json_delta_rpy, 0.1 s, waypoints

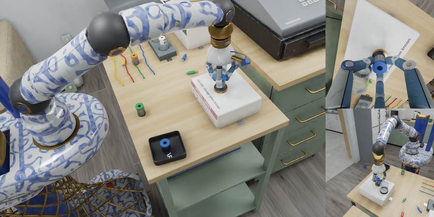R 635 -75 958, 0 -1 -100, -100 9 0, 25, tips 0 -22 146, 19 11 146, -15 9 146. Base. Camera 283 -675 1608, 14 66 -74, 92 -37 -15

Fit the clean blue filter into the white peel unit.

{"arm": {"position": {"x": 0.1, "y": 0.3, "z": -3.4}, "rotation": {"roll": 0.2, "pitch": 0.1, "yaw": -0.1}, "grip": 0.07, "thumb": {"thumb_x": 0.0, "thumb_y": 3.5, "thumb_z": -1.5}, "index": {"index_x": -5.5, "index_y": -3.0, "index_z": -2.0}, "middle": {"middle_x": 5.0, "middle_y": -3.0, "middle_z": -2.0}}, "base": {"forward": -0.6, "left": 0.1, "turn_left": 0.0}}
